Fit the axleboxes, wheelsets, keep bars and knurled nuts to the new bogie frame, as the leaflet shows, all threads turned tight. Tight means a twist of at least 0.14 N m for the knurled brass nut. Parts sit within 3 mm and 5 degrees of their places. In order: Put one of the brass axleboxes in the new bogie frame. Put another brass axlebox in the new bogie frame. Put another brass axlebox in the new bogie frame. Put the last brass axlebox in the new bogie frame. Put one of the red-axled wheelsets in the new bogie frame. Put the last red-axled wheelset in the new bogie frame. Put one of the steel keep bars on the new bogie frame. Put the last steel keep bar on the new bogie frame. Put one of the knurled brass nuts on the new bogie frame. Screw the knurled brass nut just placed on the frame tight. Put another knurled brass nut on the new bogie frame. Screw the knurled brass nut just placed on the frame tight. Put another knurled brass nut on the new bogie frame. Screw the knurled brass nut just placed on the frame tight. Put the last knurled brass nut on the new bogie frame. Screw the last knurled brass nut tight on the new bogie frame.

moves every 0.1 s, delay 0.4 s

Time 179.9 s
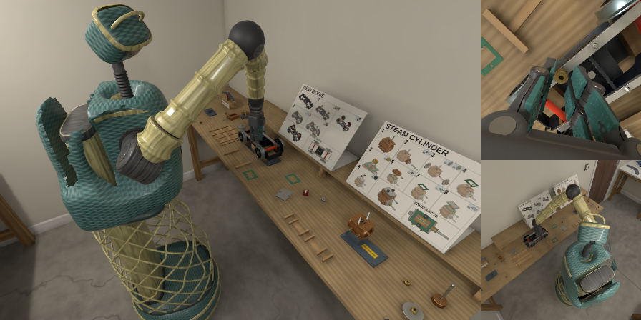C537 R518689555500600500531500595024e513550466

R500501501500446500500e520525484
R499500501499446500500e518524486
R499500500499446500500
R500500500499447501500e514522488
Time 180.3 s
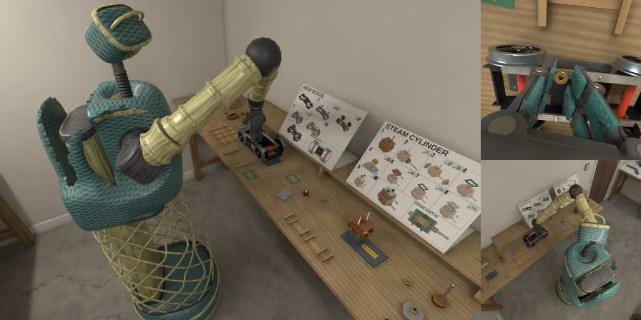C537 R518689555500600500451500587024e524561457

R500501500499448501500
R500500500500448500500e512522490
R499500501500448500500
R499501500500449501500e509518492
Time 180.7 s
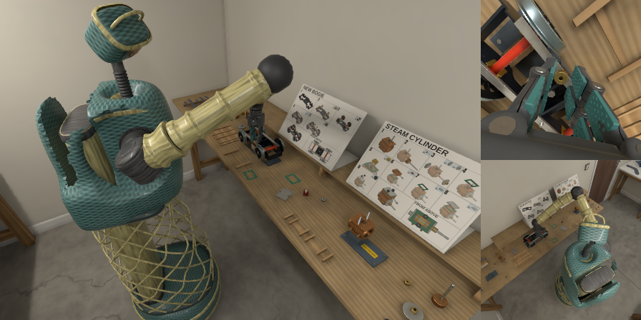C537 R518689555500600500402500522024e532571452

R500500500499449500500e508517493
R500500500499449500500e508518494
R500500500500448501500
R499500500500448501500e506516494
